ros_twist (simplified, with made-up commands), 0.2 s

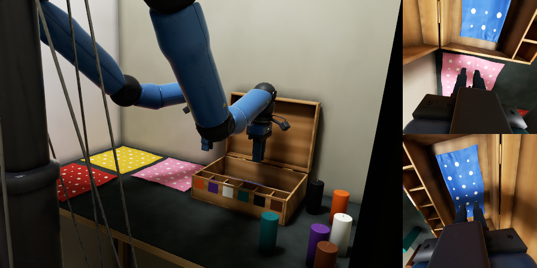R 599 -233 137, 1 0 -100, 100 0 1, 18. L 599 -31 136, 1 1 -100, -100 0 -1, 18. Base. Camera -471 -614 527, 84 48 -27, 51 -86 4

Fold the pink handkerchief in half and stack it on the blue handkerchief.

right_twist: {linear: {x: -0.004, y: 0.124, z: -0.004}, angular: {x: 0.00, y: 0.00, z: 0.00}}
right_gripper: {position: 0.023}
left_twist: {linear: {x: -0.008, y: 0.125, z: 0.000}, angular: {x: 0.00, y: 0.00, z: 0.00}}
left_gripper: {position: 0.023}
cmd_vel: {linear: {x: 0.000, y: 0.000}, angular: {z: 0.00}}
